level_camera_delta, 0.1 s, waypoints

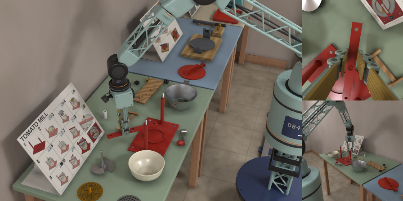R -123 1198 1425, 5 100 1, -35 1 94, 25. Base. Camera 1270, 0 59 81, 100 0 0

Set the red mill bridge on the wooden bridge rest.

R499499525500475501489
